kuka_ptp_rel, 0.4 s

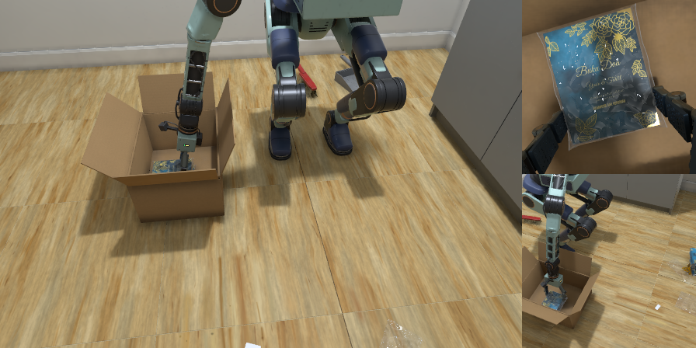R joints 74 108 -10 61 -71 -5 -89, 89 -504 54, -1 -24 -97, -100 0 1, 110. Torso joints 23. Camera 1048 -328 951, -71 8 -70, 11 99 0

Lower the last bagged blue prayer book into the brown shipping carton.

PTP_REL {A1 3.72, A2 1.53, A3 4.90, A4 -3.01, A5 -5.81, A6 3.68, A7 -0.13}
GRIP(98.9)
